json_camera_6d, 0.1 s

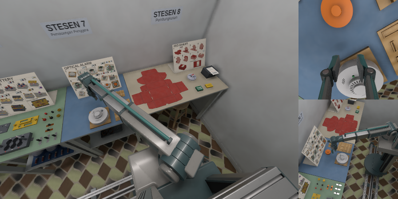R -429 -6 905, 0 59 81, 99 14 -10, 33. Base. Camera 830, 0 -59 -81
{"arm": {"position": [-0.429, -0.006, 0.905], "rotation": [0.170, -0.795, 0.583, 0.985, 0.138, -0.099], "gripper": 0.033}, "base": [0.000, 0.000, 0.000]}

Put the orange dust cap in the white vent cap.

{"arm": {"position": [-0.435, -0.059, 0.953], "rotation": [0.170, -0.797, 0.580, 0.985, 0.138, -0.099], "gripper": 0.033}, "base": [0.000, 0.000, 0.000]}
